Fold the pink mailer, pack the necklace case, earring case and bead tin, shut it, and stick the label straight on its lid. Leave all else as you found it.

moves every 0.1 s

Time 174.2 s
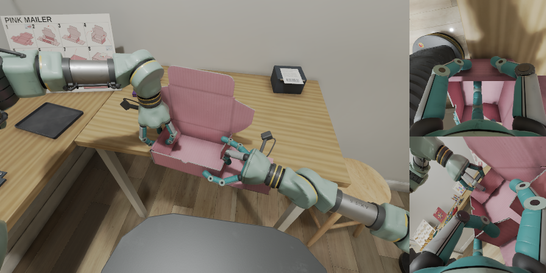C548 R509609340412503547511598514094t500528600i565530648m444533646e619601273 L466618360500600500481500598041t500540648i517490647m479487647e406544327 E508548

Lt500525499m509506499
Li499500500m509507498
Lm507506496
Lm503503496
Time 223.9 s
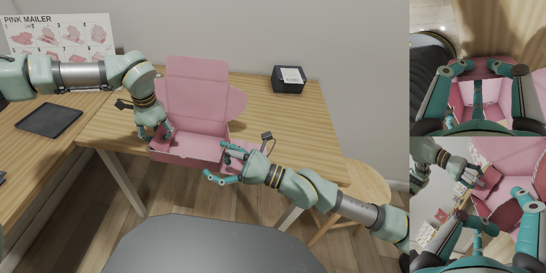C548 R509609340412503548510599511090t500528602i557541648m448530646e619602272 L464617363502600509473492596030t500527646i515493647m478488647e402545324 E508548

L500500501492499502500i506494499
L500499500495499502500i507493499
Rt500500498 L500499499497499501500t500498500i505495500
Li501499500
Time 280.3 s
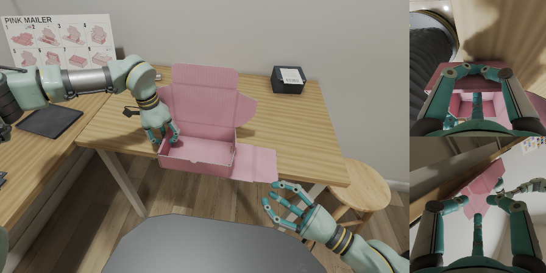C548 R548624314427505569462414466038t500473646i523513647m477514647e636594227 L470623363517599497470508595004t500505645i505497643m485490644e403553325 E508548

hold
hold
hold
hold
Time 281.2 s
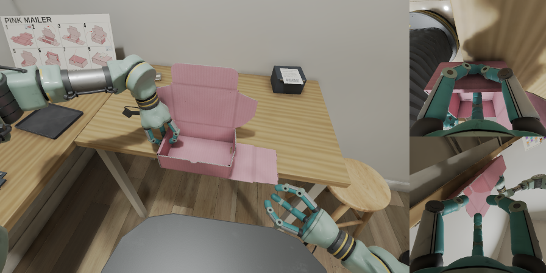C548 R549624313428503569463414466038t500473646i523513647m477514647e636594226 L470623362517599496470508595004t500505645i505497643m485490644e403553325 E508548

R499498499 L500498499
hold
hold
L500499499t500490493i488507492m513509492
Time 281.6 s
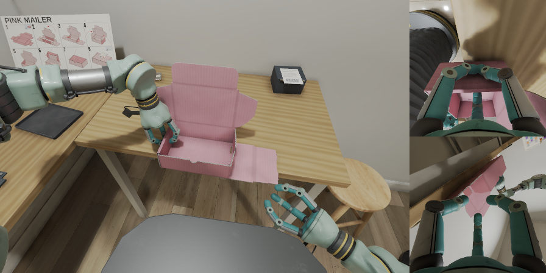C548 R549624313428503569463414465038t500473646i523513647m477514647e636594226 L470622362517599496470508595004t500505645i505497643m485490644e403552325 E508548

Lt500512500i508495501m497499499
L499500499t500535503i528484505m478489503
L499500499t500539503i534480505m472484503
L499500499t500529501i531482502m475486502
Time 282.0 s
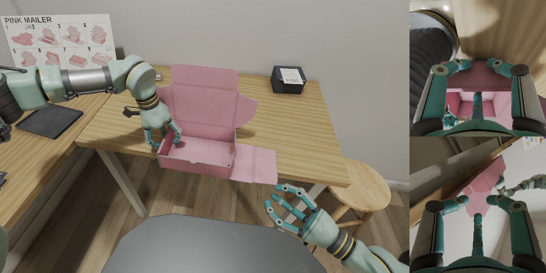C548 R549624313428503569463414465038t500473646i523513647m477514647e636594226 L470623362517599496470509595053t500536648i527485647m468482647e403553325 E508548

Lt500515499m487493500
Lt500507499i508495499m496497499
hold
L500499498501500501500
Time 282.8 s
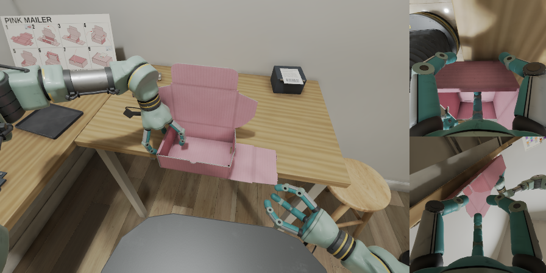C548 R549624313428503569463414465038t500473646i523513647m477514647e636594226 L470623362514599497470507595086t500551647i544475647m456474646e404552326 E508548

L502498494501499505500
L502499494501499505500
L502499495501499505500
L502498495501499504500
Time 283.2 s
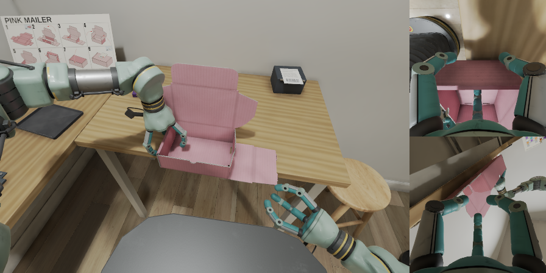C548 R549624313428503569463414465038t500473646i523513647m477514647e636594226 L471623360508600499468504595086t500551647i544475647m456474646e406551327 E508548

R499501499 L502498495501499504500
R499512500 L502499495501500504500
R500525501500501501500 L502500495501500504500
R500535502 L503502496500500503500
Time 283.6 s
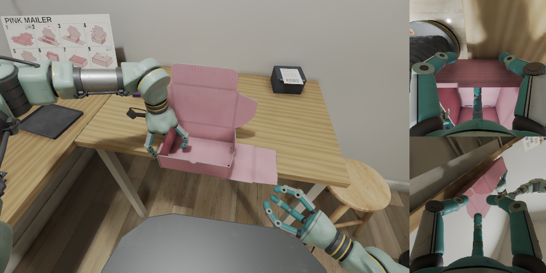C548 R549626314428503569463414465038t500473646i523513647m477514647e635596227 L472623359504600500467501595086t500551647i544475647m456474646e408550328 E508548

R500538502 L503503497
R500535502 L503505498
R500529501 L502506498
R500518500e496507508 L502507498
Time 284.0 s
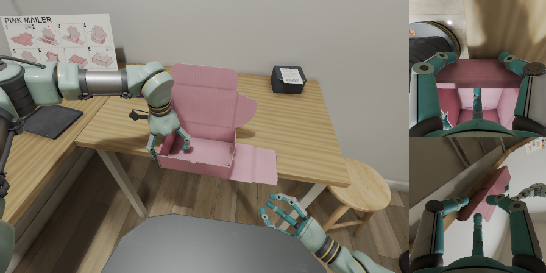C548 R549640315429502570464413466038t500473646i523513647m477514647e632601230 L473625358502600500467501595086t500551647i544475647m456474646e410550329 E508548

Re499502506 L502507498e505502502
L502507498
L502506499
L502504499
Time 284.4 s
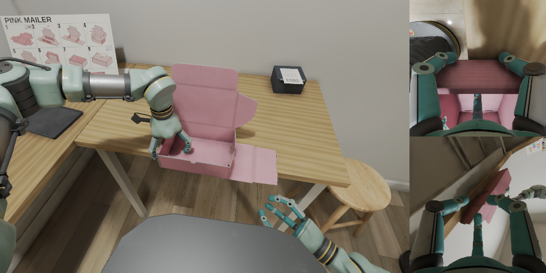C548 R549643315429502570463413466038t500473646i523513647m477514647e631602231 L474627358502600500467501595086t500551647i544475647m456474646e411551329 E508548

R499499499 L501502499
hold
Lm499500501
L499500499
Lm498500501
hold
R500499500
Lm497500501
hold
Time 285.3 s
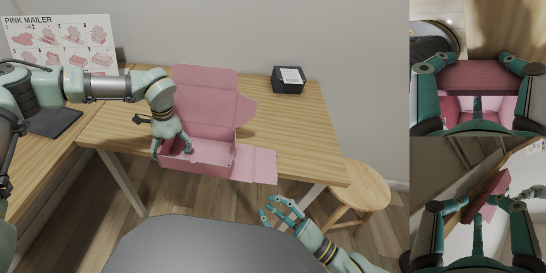C548 R549643315429502570463413466038t500473646i523513647m477514647e631602231 L474628358502600500467501595086t500551647i544475647m457475647e411552329 E508548

hold
R502499511500501499500
R503498522
R504495529 Lm497499500
R503490527e502496524
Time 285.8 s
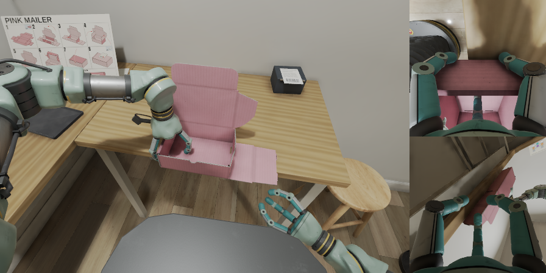C548 R550642321429503571462414466038t500473646i523513647m477514647e631602235 L474628358502600500467501595086t500551647i544475647m457475647e411552329 E508548

R501478519 Lm496499500
R499466511499500500500
R495457505498499499500
R491454503497498496500
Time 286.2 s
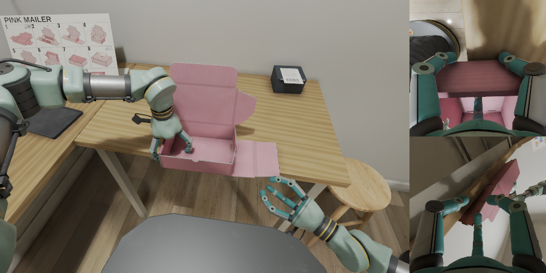C548 R550633326429504571462413467038t500473646i523513647m477513647e634598238 L474628358502600500467501594087t500551647i544475647m454475647e411551329 E508548

R485454503497495491500m499500500 Lm499498500
R481456503496492484500 Lm500498500
R478459504495488478500e505485521 Lm501498500
R476462504494486474500e505480537
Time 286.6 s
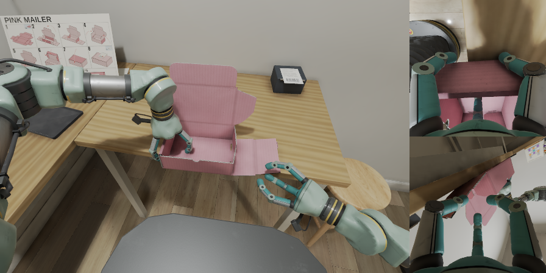C548 R545619327426519564452419468039t500472647i523513647m476513647e636594240 L474628358502600500467501594087t500551647i544475647m454474646e411552329 E508548

R475467506495483472500e503473555 Lm501499501
R474473508497481473500t500502500e498473563 L499501499500500501500m502499501
R472479508500480476500e492476563
R471484509502479480500t500502500
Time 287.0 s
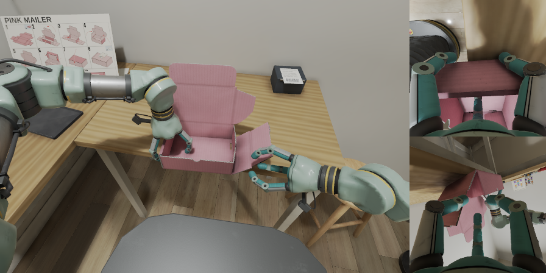C548 R536610329424545547436435458038t500473647i523513647m476513647e636585258 L474628358502600500467501594087t500551647i544475647m454475647e411552329 E508548

R470488509503480484500 Lm503499500
R471491510503481487500 Lt500499500
R479494507503486492500
R492498503
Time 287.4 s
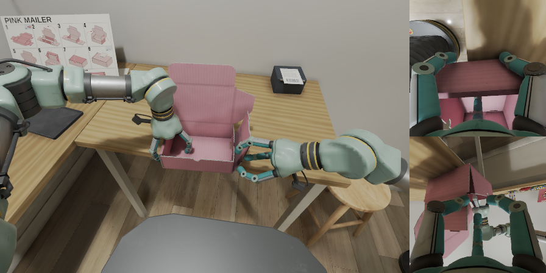C548 R528607332424556534437447444037t500474646i523513647m476513647e630580275 L474628358502600500467501594087t500552647i544475647m455475647e411552329 E508548

R515504497501495500500 Lm503499500
R535510493500495501500t500499500 Lt500498500
R548516491499496499500
R550521490499498497500
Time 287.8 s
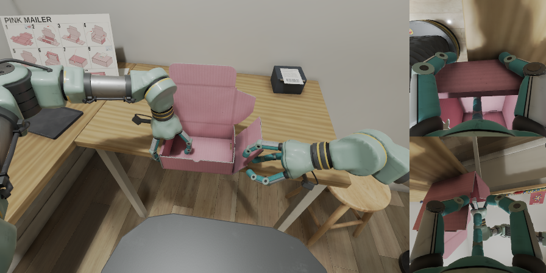C548 R534609331422556528440449438038t500473647i523513647m476513647e635578268 L474628358502600500467501594087t500551647i544475647m456473646e411552329 E508548

R547527490499499495500
R543530491499499493500
R539523496501496491500 Lm502502501
R535512503504492490500
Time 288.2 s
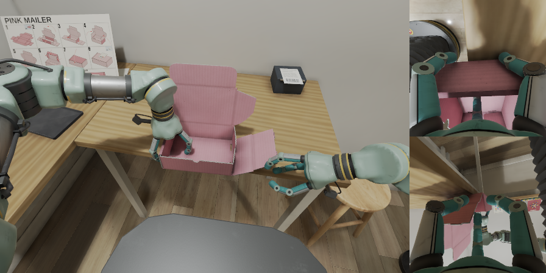C548 R552619328426562526438453438038t500473647i523513647m476513647e640576259 L474628358502600500467501594086t500551647i544475647m456473646e411552329 E508548

R529498513506488491500
R523490522506486492500 Lt500498499m502502500
R515488532504486495500 Lm502502500
R508491536502487497500 Lm503502500
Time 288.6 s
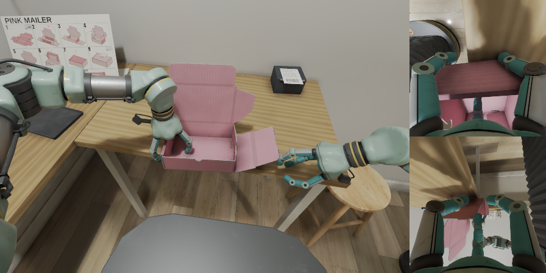C548 R560619333429567521443462427038t500473647i523513647m477514647e639573263 L474628358502600500467501594086t500550646i544475647m455474647e411552329 E508548

R502494528501491499500
Lt500500501
Lt500501501
Lm504500500
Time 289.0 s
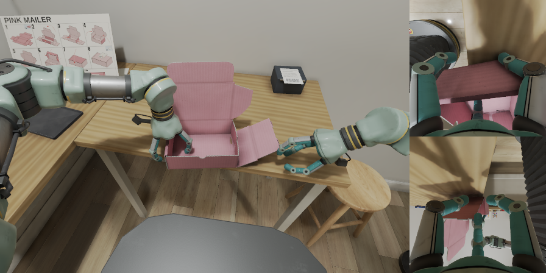C548 R562617341428568514450463421038t500473647i523513647m477514646e636573270 L474628358502600499467501594085t500549646i544475647m455475647e411552329 E508548

R499499499 Lt500501500
Rm499500500
R500500500
R506501500500499500500 L499497499500499501500t500501500
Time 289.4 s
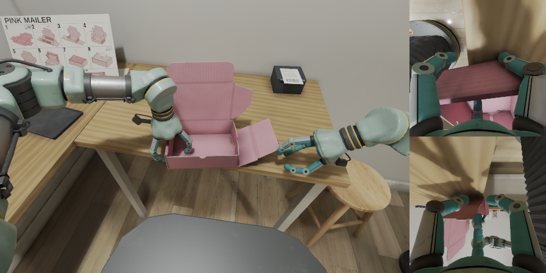C548 R562617342428568514450464421038t500473647i523513647m477514646e636573270 L474628358502600500467501594085t500550647i544475647m457475647e411552329 E508548

R513503502500497500500m499499500 L500495499500497501500
R518505510500494500500 L501494499500493501500m502500500
R519506519500491500500m500500501 L503495500501490500500m499500500
R514504528500489500500m500501500 L504497500501487500500m498499500
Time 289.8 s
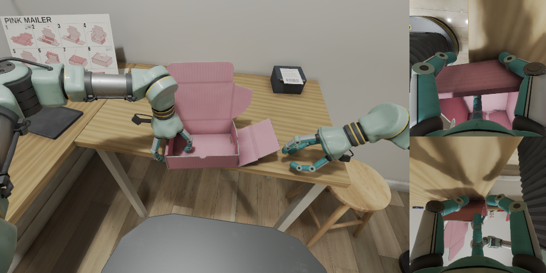C548 R568620346427568509456463418038t500473647i523513647m476513647e634573272 L475627358501600500459500591085t500551647i544475647m458475647e411551329 E508548

R509503534500489499500 L504499500500486500500
R502502540500489499500 L503502499500489500500
R497501542500490499500 L502504499500493500500m499500500
R496499530500493500500 L501505499
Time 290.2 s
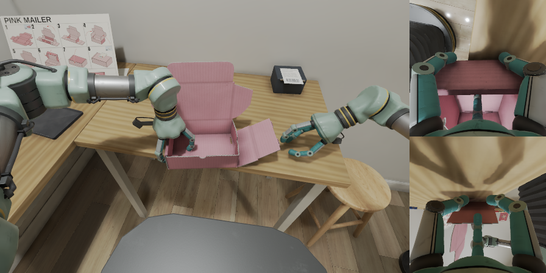C548 R569621359427568499467463413038t500473647i523513647m476514646e624572288 L476628358501600500448500585086t500551647i544475647m457474647e412552329 E508548

R497498515 L501503499
L500502499500499500500
hold
Lm498500501
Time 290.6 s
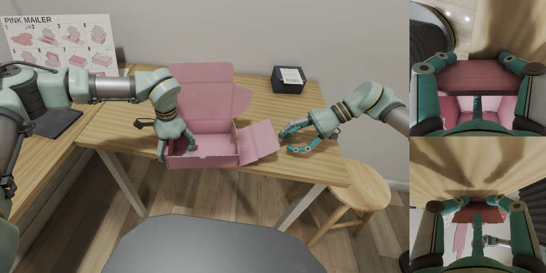C548 R569621361427568498469463412038t500473647i523513647m476514646e620572293 L477628358502600500447501585085t500551647i544475647m458475646e413553330 E508548

Lm497500501
hold
R497499499
R485500498500500503500 Lm496500501
R472499498500500507500
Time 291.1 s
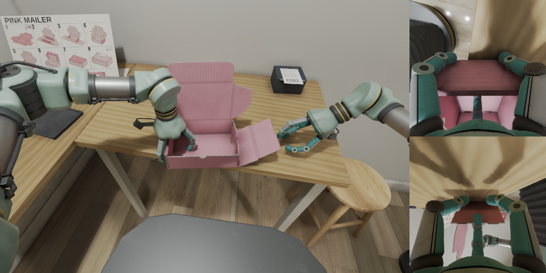C548 R568621361426567498469463412038t500473647i523513647m476514646e620572293 L477628358502600500447501585085t500551647i544475647m458475646e413553330 E508548

R463494498500499508500 Lm495500501
R462485498500500507500
R462477498500500505500
R463473498500500504500 Lm494499501
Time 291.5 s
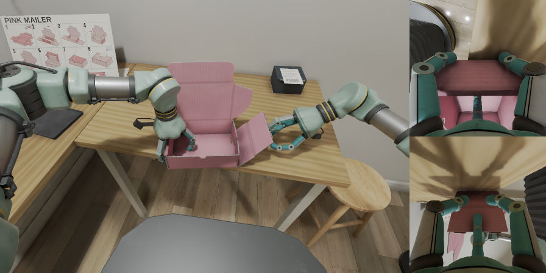C548 R553616361420560497473460412038t500473647i523513647m476514646e618575294 L477628358502600500447501585085t500551647i544475647m457475647e413553330 E508548

R462474498500500504500
R460479498500500504500
R462486498500500504500 Lm494499500
R465493498500500503500 Lm493499500
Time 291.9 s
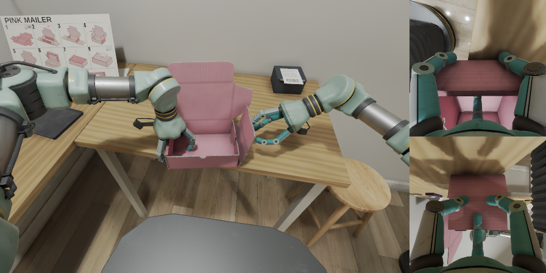C548 R540609360418557497475459412038t500473647i523513647m477514646e615575296 L477628358502600500447501585086t500551647i544475647m456474647e413553330 E508548

R471498498m500500501
R475503498
R479508498
R482513498 Lm497500501
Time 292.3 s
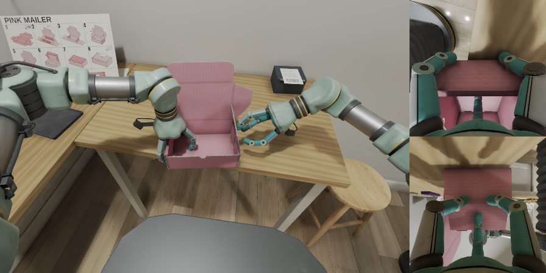C548 R532611360417556497475459412037t500473647i523513647m477513647e612577298 L477628358502600500447501585088t500551647i544475647m453474646e413553330 E508548

R485515498501500495500m499500500 Lm498500501
R487517498501500489500 Lm499500501
R488512498501500481500 Lm500500501
R490507498500500475500 Lt500497500i496502500m504501500
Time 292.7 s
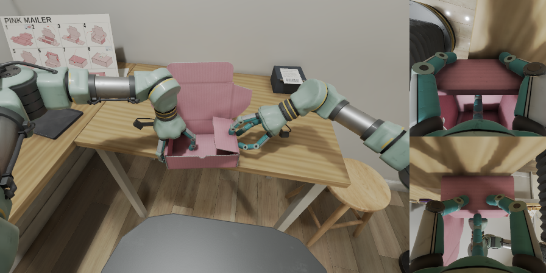C548 R528615360423564498471462412039t500473647i523513647m475514647e609577300 L477628358502600500447501585089t500551647i544475647m452474647e412553330 E508548

R492500499501500471500 Lt500493499i491505499m509504499
R492499499501500470500i500501500 Lt500492499i490505499m511504499
R493499499501500469500i500502500 Lm509504500
R494500499501500470500m502499500 Li494502500
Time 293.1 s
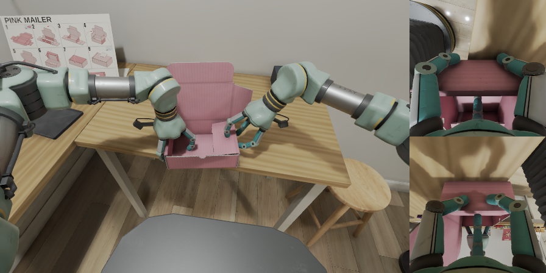C548 R527616360452588498459476412039t500473646i524512646m475514647e604564308 L477628358502600500447501585078t500547646i539479646m458476646e413553330 E508548

R495504500501500471500i499502500 Lt500500501i500498500m503502500
R496508501501500473500i499502500 Lt500501500i501497500m501501500
R497514503501500476500i499502500 Lt500497500i497500500m502501501
R499519505501500480500 Li497500500
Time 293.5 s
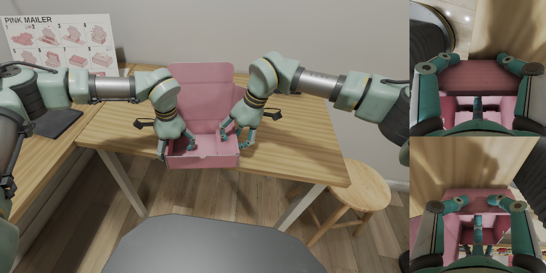C548 R526618361477597499455489411039t500473646i524514647m476515647e593554315 L477628358502600500447501585078t500547646i540478646m458476646e413553330 E508548

R500523506500501483500i499501500m502498500 Lt500497500m501500501
R502523505500501485500
R502518504500500488500 Li499500500
R503511502 Lt500499500
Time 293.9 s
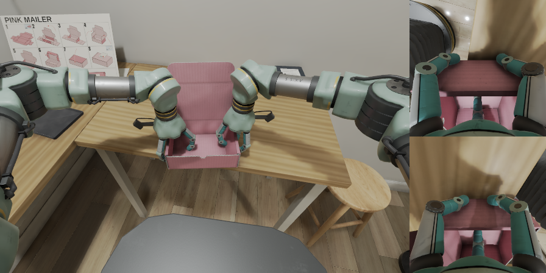C548 R526626362496600500453498412040t500473646i524515647m475515647e583553318 L477628358502600500447501585078t500546647i540478646m458476646e413553329 E508548

R503504501501500496500i499499500m503497499
R503502499i500499500 Li499499500
Lt500504500i504497500m499500500
Rm504496499 Lt500499500i499500500m501500500
Lt500503500i503497500m499499500
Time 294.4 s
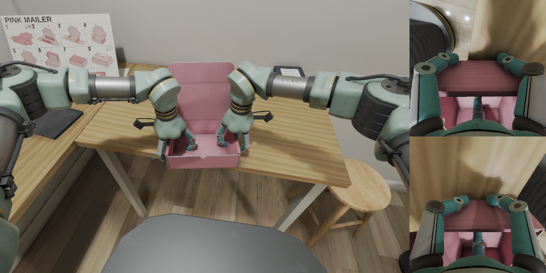C548 R526627363498600500453499412040t500473646i524514647m475514647e581553319 L477628358502600500447501585080t500548647i540477647m458476646e413553330 E508548

Rt500504500i496498500m503498499
Rt500505500m501499499
Rt500499500i496497500m501499500 Lt500502500i502499500m498499501
Rt500498500i495497500m501500500
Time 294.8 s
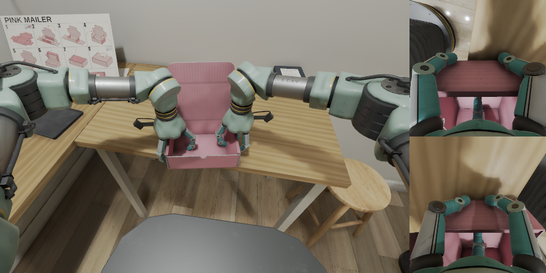C548 R526627363498600500453499412037t500474647i521512647m474515647e581553319 L477628358502600500447501585084t500550647i543475647m457476646e413553330 E508548

R502500499i495497500m501500500 Lm498498501
Ri494497500 Lm497498501
Ri494497500
Ri493497499m501499500
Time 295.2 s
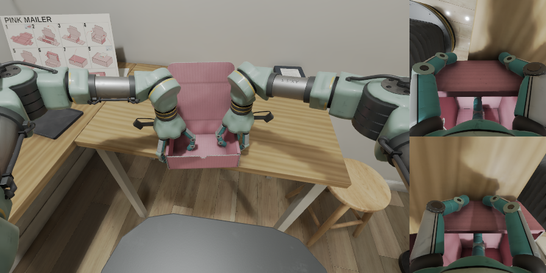C548 R527627363498600500453499412036t500473647i517509648m473516647e581553319 L477628358502600500447501585084t500551647i543475647m457476646e413553329 E508548

Ri492497499 Lm497497501
Ri492497499 Lm496497501
Ri492497499
Ri491497498
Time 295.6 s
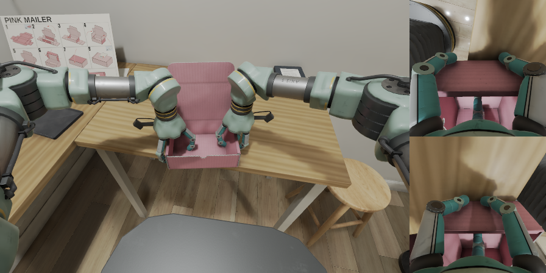C548 R527627363498600500453499412034t500473647i514506649m472516647e581553319 L477628358502600500447501585084t500551647i543475647m457476646e413553330 E508548

Ri490497498 Lm495497501
Ri490497498
Rt500506498i488496494m509495497 Lm495496501
Rt500516494i476489484m522488491
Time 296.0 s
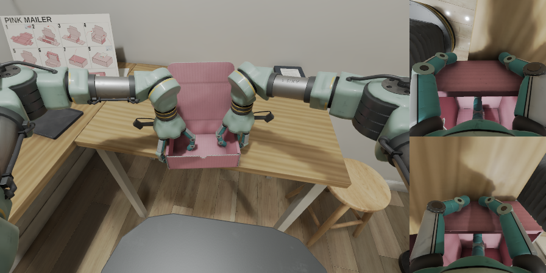C548 R527627363498600500453499412031t500475646i512503649m472516647e581553319 L477628358502600500447501585085t500551647i543475647m457476647e413553330 E508548

Rt500524488i466484472m533482482 Lm494496501
Rt500520489i466486471m534482480
Rt500518490i470493478m534481479 Lm494496501
Ri472494480m530485482
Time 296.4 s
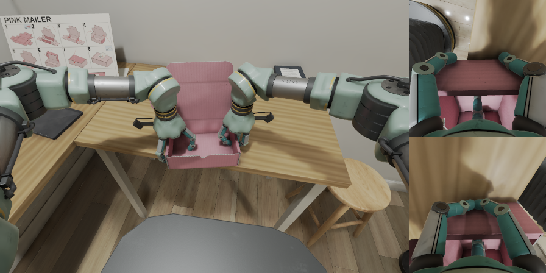C548 R527627363499600500453499412006t500487641i504496643m487506641e581553319 L477628358502600500447501585086t500551647i543475647m455474647e413553329 E508548

Rt500515492i472490477m519490488
Rt500515492i471490477m519490488
L500500498m496497500
Rt500516491i470489476m520489487 L499493498
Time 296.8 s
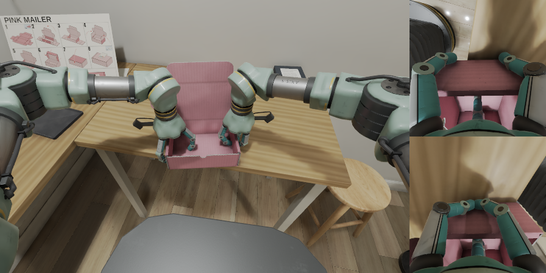C548 R527627363499600500453500412006t500487642i504496643m487506642e581553319 L477628358502600500447501585087t500551647i543475647m454474647e413553329 E508548

L498482498
Rt500517491m521489486 L498464499m500499500
Ri470489475 L498451498m503502500
L493446494m504503500
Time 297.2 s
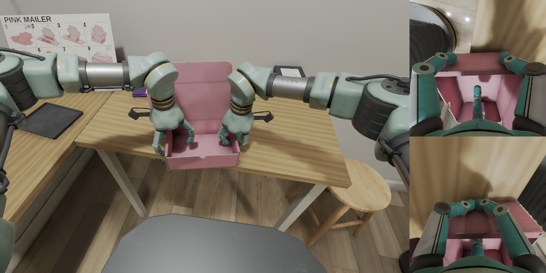C548 R527627362499600500453500412005t500488643i504497644m487506642e581553319 L476616358501600500447500585088t500551647i543475647m454473647e412547329 E508548

Rt500517490i469488474m522488485 L484450489
L470458480
L457466473
L448471468
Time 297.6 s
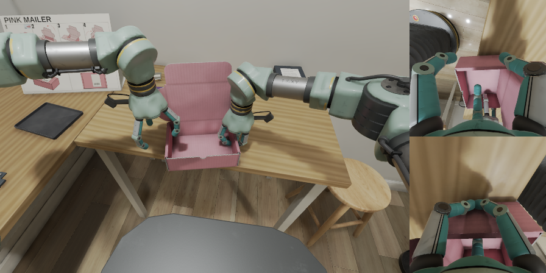C548 R527627363499600500453500412005t500488643i504496644m487507643e581553319 L465602351501600501447500585086t500551647i543475647m456474647e402538323 E508548

Rt500518490 L448475467
L463482476
hold
Ri468487473
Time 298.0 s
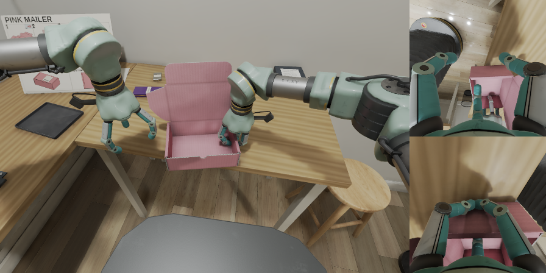C548 R527627363499600500453500412005t500488643i504497645m487507643e582553319 L453597344502600501447500585086t500551647i543475647m456474647e389535313 E508548

Rm523487484
Rt500518489 L502499499
hold
hold
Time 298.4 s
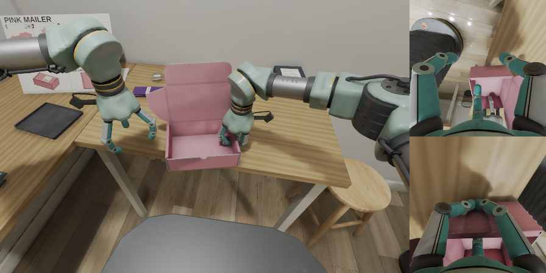C548 R527627363499600500453500412005t500488643i504497645m487507643e581553319 L453597344501600500447501585086t500551647i543475647m456474647e389535313 E508548

hold
R501498498 L501498498
hold
R501498498
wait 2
